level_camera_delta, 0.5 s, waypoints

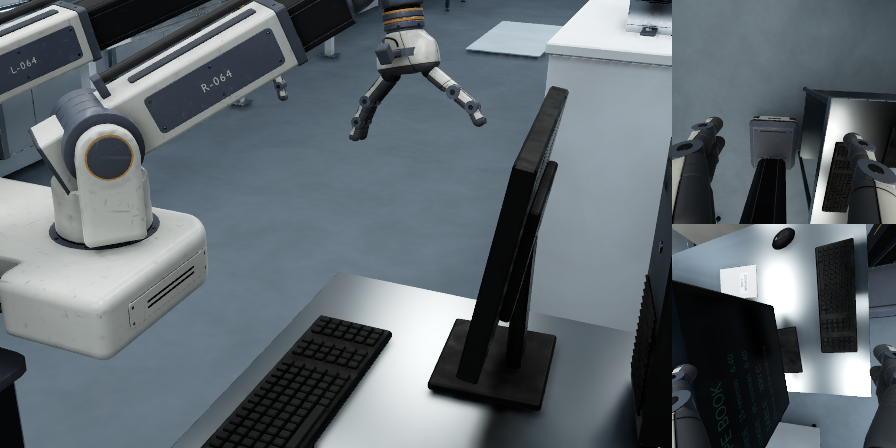R 122 409 1242, 14 95 -29, -87 25 42, 126, tips 0 -96 131, 12 95 133, -12 95 133. L -167 466 1684, 0 100 0, 92 0 -40, 126, tips 0 75 145, 12 -74 147, -12 -74 147. Camera 820, 0 41 91, 100 -1 0

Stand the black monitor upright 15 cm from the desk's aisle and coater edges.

R449678578489500528500t500499499i500502499m500502499 L500500500
